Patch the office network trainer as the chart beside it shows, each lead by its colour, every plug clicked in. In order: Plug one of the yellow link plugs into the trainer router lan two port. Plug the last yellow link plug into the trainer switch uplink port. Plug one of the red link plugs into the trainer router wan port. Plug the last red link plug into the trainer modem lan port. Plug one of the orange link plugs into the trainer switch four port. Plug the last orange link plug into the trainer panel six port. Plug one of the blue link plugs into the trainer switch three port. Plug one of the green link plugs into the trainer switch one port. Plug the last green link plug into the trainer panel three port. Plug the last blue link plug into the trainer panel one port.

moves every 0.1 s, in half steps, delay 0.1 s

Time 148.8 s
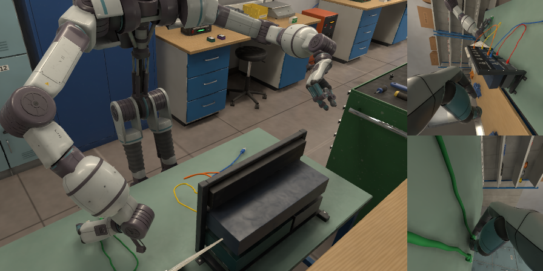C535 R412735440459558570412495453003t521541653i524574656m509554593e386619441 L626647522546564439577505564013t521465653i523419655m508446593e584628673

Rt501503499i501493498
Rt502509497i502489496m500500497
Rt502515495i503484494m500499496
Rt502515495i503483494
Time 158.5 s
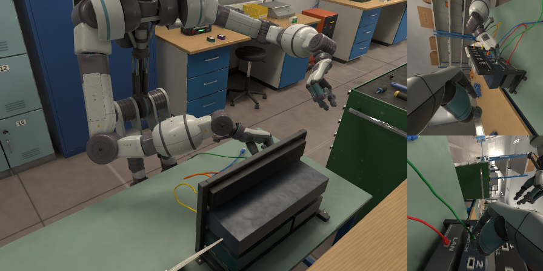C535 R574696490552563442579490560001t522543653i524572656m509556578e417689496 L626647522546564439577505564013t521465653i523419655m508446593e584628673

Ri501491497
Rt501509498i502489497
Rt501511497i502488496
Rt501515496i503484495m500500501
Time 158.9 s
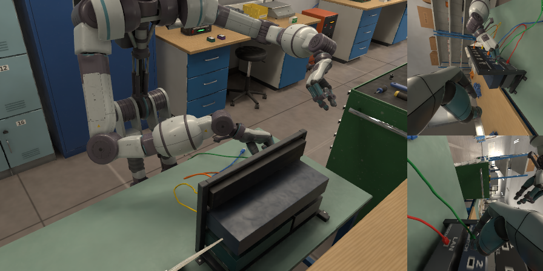C535 R574696490552562442579490560001t522542653i524572655m509556578e417689496 L626647522546564439577505564013t521465653i523419655m508446593e584628673

R502500497t502523492i504476490
R503500495t503529489i505471487
R504500493
R505502491i505471487m500500499
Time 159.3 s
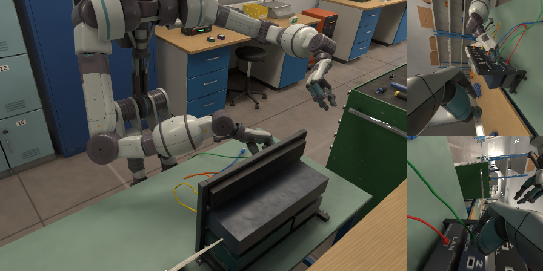C535 R575696490552562442579490560000t521543653i525571655m509556579e417689496 L626647522546564439577505564013t521465653i523419655m508446593e584628673

R509502489
R511502486
R511500486
R513502482e511498497
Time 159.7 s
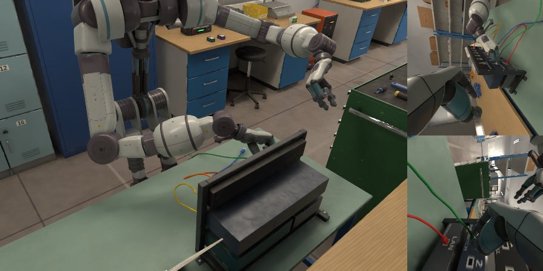C535 R576696489552563442579490560000t522543653i525571655m509556578e418688495 L626647522546564439577505564013t521465653i523419655m508446593e584628673

R514502480
R515504479
hold
hold
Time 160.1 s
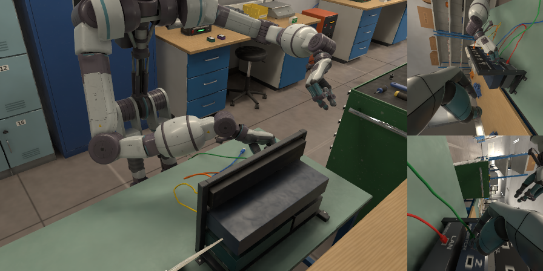C535 R577695488552563442579490560000t523544653i525571655m509556578e420688495 L626646523546564439577505564013t521465653i523419655m508446593e584628673

hold
hold
R504504489
R500504493
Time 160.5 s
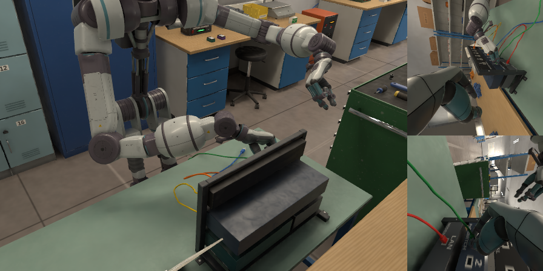C535 R577695488552563442579490560000t523544653i525571655m509556578e419688495 L626646523546564439577505564013t521465653i523419655m508446593e584628673

R498504496
R495502501
R495502501
hold
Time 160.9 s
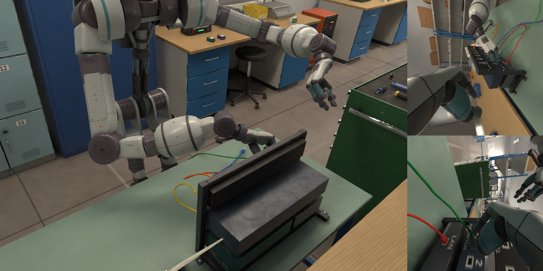C535 R576696488552562442579490560000t521544653i525571655m509556578e418688496 L626647522546564439577505563013t521465653i523419655m508446593e584628673

hold
R498500499t502514496i502484495 L483510506504512500500
R500500500t501500500i500499500 L467522513507526500500
Rt500499500i500501500 L449536519512540500500
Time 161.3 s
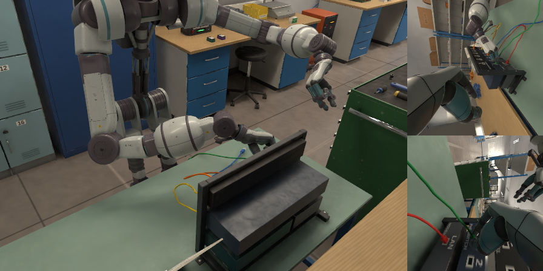C535 R576696488552562442579490560000t521544653i524572656m509556578e418688496 L624648523543565438581504559013t521465653i523419655m508446593e584629673

R499498502 L437544523515548502500
R490490513t500500499i500500499 L430548524518554501500
R475480527t500499500 L430548524520556498500
R452468541501496503500t501496500i500504500m500500501 L430548524519556495500
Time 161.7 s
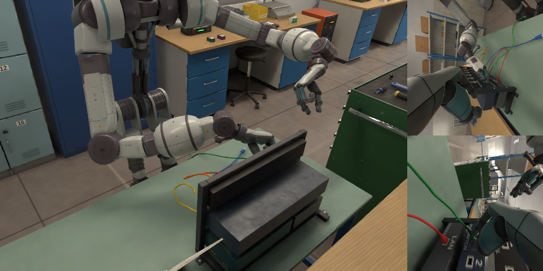C535 R575695490552563442579490560003t521542653i524574655m509556578e417689496 L610658528521572433596499528013t521465653i523419655m508446593e584632669

R434462549501492503500t500492501i499509500m500500502 L427548522517556494500
R418460537501486505500t500494500i499508500m500499509 L424550522517556494500e511514462
R403466519503482506500t500497500m500500507 L427550522518556492500e510512459
R396472499503480506500i499501500m500500507e405458437 L428550520517556491500
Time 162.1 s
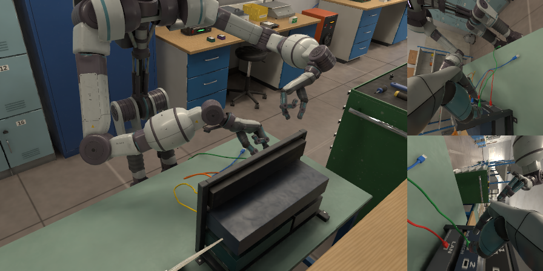C535 R560687499554564446575492566013t521535653i524581655m509555584e404687490 L594669533499579438599492489013t521465653i523419655m508446593e586635662

R394478486505480508500m499501504e398448433 L426548519516556489500
R391488480504480509500e393438430 L422552521516556489500
R391486475504480509500m500500503e390426430 L425548521513556487500
R392490474504478509500 L425550521511556486500
